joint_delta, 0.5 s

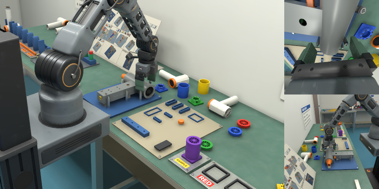R joints -7 42 100 0 37 -97, 532 61 73, 2 0 -100, 97 24 2, 93. Torso joints 538. Base. Camera -518 -900 787, 64 60 -48, 70 -72 4

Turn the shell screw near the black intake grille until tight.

R515488528500483485500 B500500501
